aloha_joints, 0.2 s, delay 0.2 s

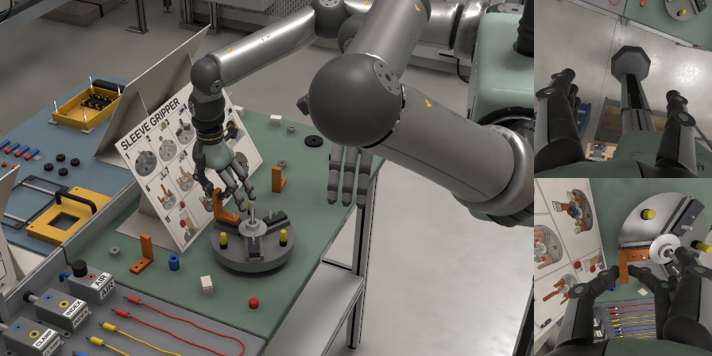R joints 92 11 -117 55 -71 18 -31, 646 -134 138, -5 0 -100, -98 22 5, 6, tips 0 -12 144, 23 78 145, 0 12 145, -23 78 145. L joints 134 38 -87 140 -80 45 -73, 311 130 439, 0 0 -100, 0 -100 0, 126, tips 0 76 145, 23 -74 147, 0 -74 147, -23 -74 147. Torso joints 872. Base. Camera 212 1094 1119, 20 -78 -59, -97 -24 -1
[2.334, 0.670, -1.517, 2.448, -1.403, 0.781, -1.277, 1.00, 0.000, 0.076, 0.145, 0.023, -0.074, 0.147, 0.000, -0.074, 0.147, -0.023, -0.074, 0.147, 1.606, 0.184, -2.034, 0.962, -1.234, 0.318, -0.538, 0.04, 0.000, -0.012, 0.144, 0.023, 0.078, 0.145, 0.000, 0.012, 0.145, -0.023, 0.078, 0.145, 0.872, 0.000, 0.000, 0.000]

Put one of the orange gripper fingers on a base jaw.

[2.333, 0.670, -1.518, 2.447, -1.404, 0.781, -1.278, 1.00, 0.000, 0.076, 0.145, 0.023, -0.074, 0.147, 0.000, -0.074, 0.147, -0.023, -0.074, 0.147, 1.608, 0.182, -2.035, 0.959, -1.237, 0.321, -0.540, 0.06, 0.000, -0.013, 0.144, 0.023, 0.078, 0.145, 0.000, 0.013, 0.146, -0.023, 0.077, 0.145, 0.872, 0.000, 0.000, 0.000]
